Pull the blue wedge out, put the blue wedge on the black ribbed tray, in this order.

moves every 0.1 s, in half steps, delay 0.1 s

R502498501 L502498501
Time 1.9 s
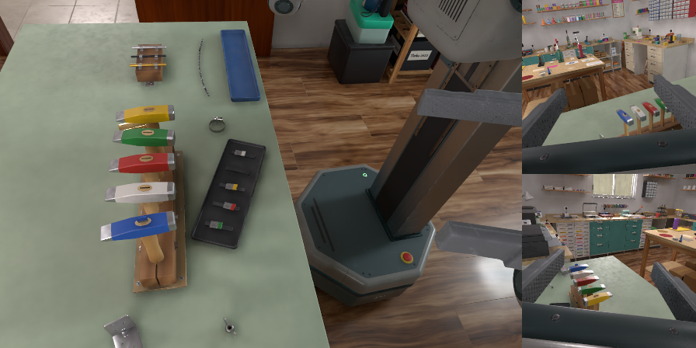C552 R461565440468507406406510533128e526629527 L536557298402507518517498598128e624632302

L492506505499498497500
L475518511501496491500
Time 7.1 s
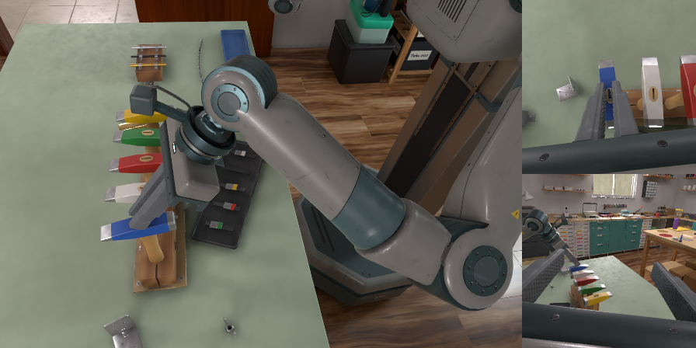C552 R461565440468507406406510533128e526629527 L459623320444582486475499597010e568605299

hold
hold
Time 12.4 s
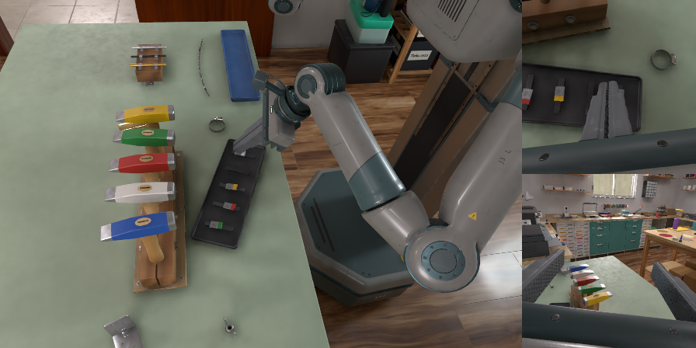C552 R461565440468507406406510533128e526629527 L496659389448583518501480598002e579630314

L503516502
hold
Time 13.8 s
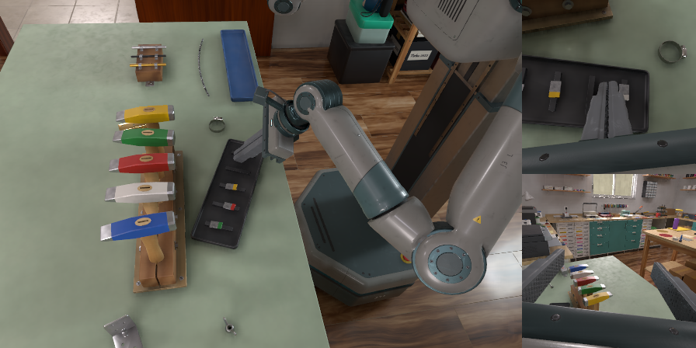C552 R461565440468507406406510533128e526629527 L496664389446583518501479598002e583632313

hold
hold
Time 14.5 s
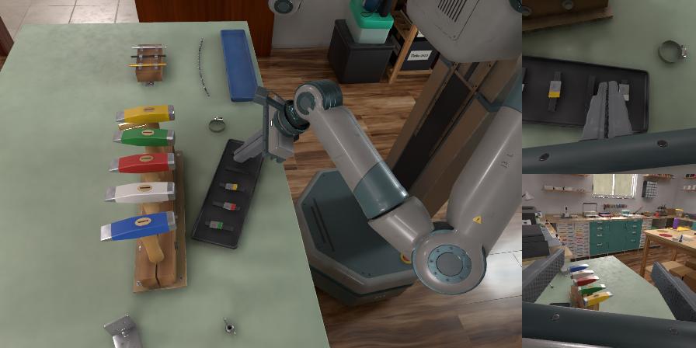C552 R461565440468507406406510533128e526629527 L496664389447583518501480598016e583632313

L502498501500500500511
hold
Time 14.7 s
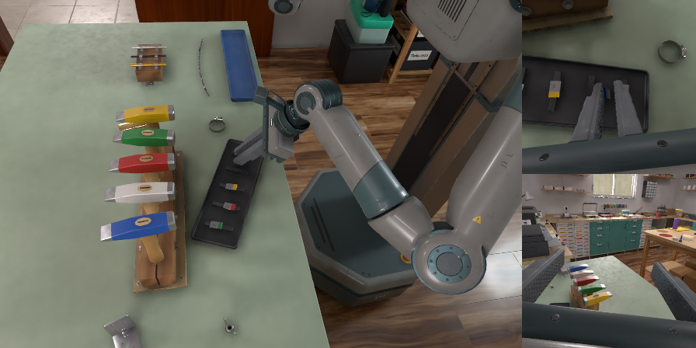C552 R461565440468507406406510533128e526629527 L496664389447583518501480598027e583632314

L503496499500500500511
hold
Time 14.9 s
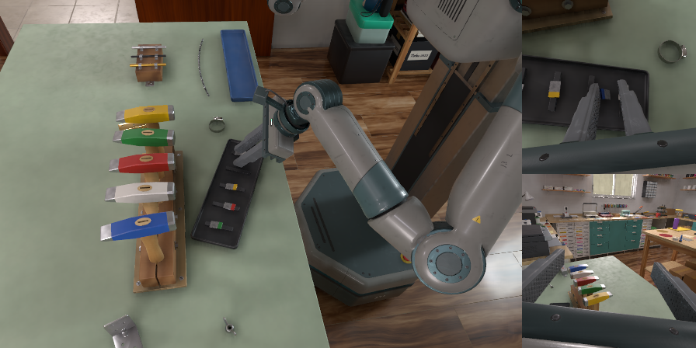C552 R461565440468507406406510533128e526629527 L496664389447583518501480598038e583632314

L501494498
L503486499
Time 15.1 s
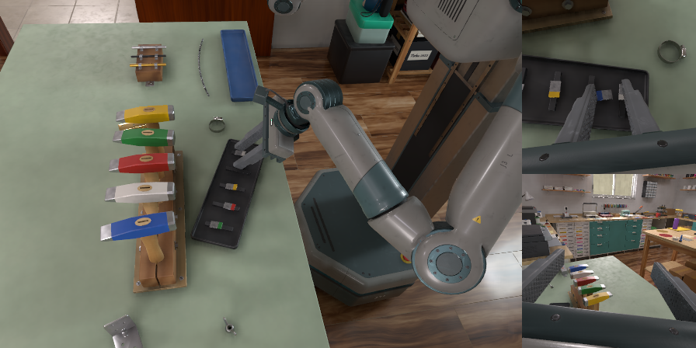C552 R461565440468507406406510533128e526629527 L496664389447583518501480598038e583632313

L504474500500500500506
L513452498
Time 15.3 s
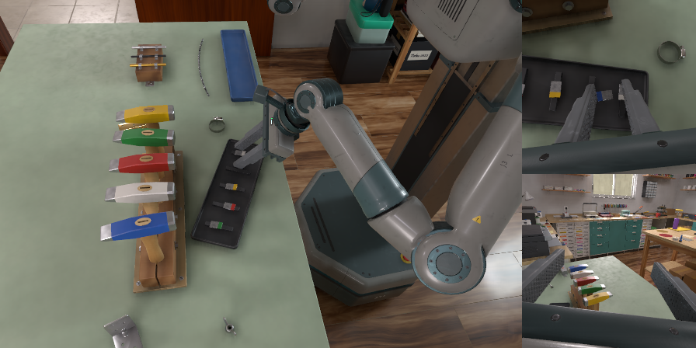C552 R461565440468507406406510533128e526629527 L496662389447583518501480598044e582632313

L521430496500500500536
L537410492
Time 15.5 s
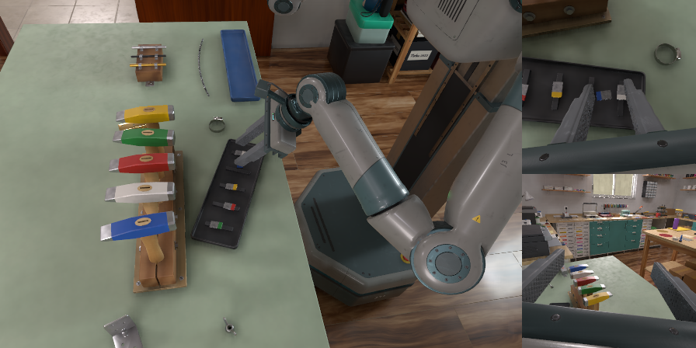C552 R461565440468507406406510533128e526629527 L497657388447583518501480598074e581630313

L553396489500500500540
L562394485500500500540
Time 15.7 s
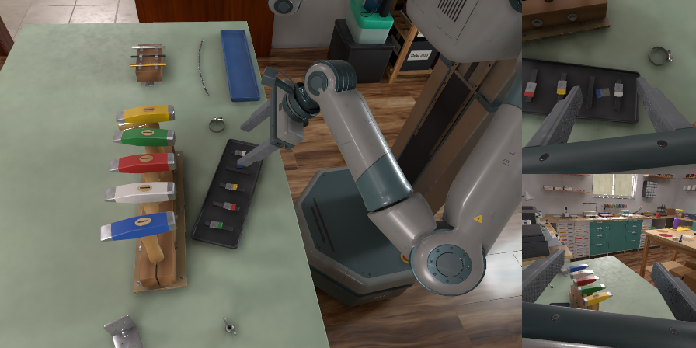C552 R461565440468507406406510533128e526629527 L501649388447583518501480598110e579628311

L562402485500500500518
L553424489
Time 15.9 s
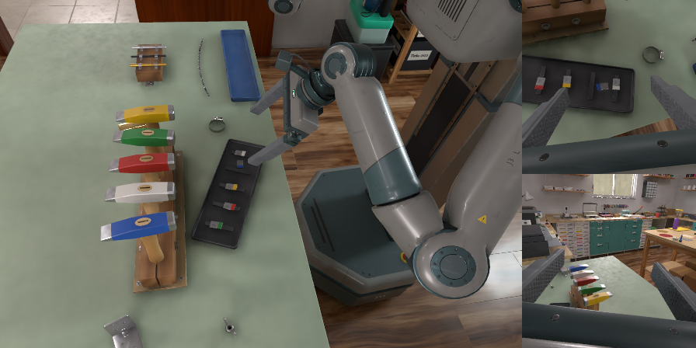C552 R461565440468507405406510533128e526629527 L506640386446583518501479598128e578625309

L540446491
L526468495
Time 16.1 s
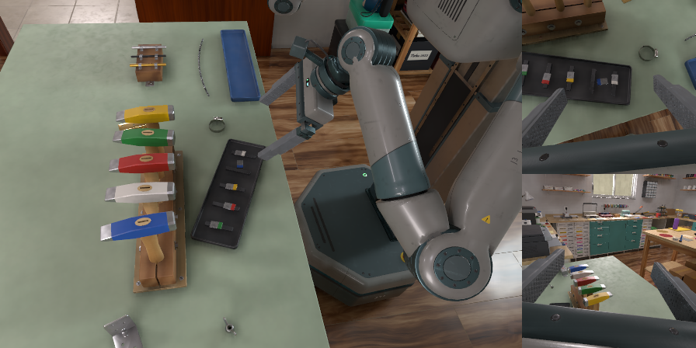C552 R461565440468507406406510533128e526629527 L510635385446582518501479598128e576623308

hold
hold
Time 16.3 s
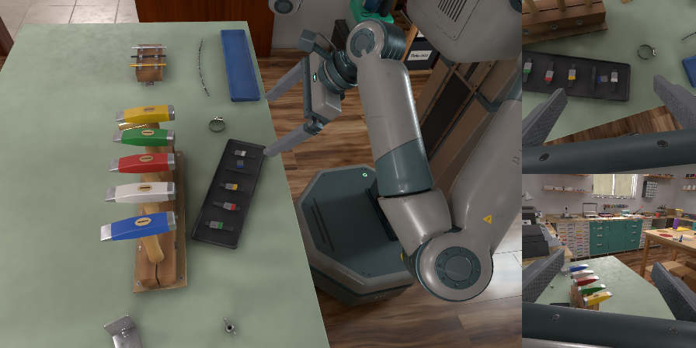C552 R461565440468507406406510533128e526629527 L512633385447583518501479598128e576622307

hold
L502498501
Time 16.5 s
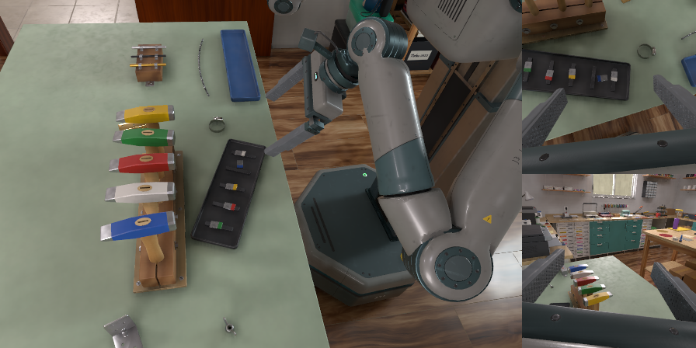C552 R461565440468507406406510533128e526629527 L512633385447583518501479598128e576622307

hold
hold
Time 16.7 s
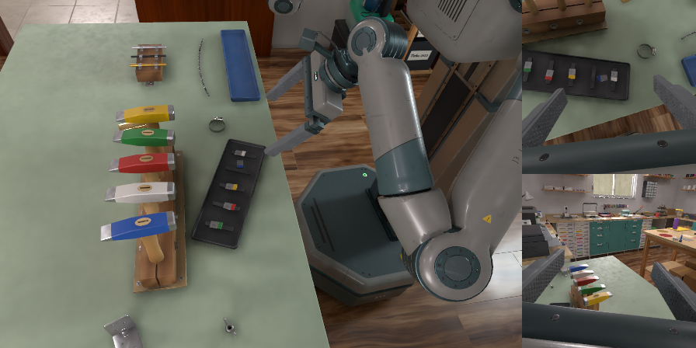C552 R461565440468507406406510533128e526629527 L512633385447583518501479598128e575622308

hold
hold
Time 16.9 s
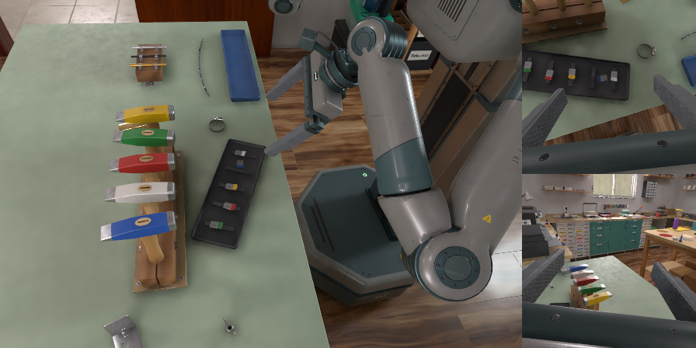C552 R461565440468507406406510533128e526629527 L512633385447583518501479598128e575622308

hold
hold
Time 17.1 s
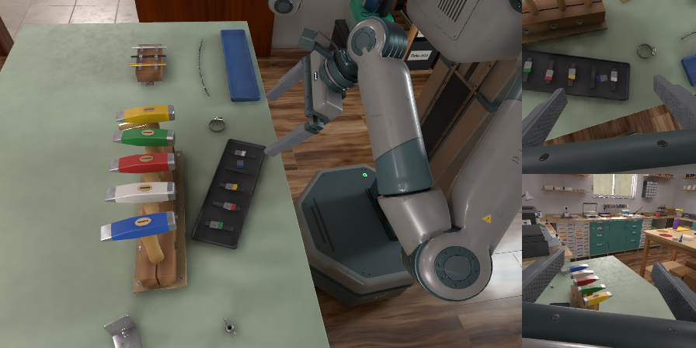C552 R461565440468507406406510533128e526629527 L512633385447583518501479598128e575622308

done
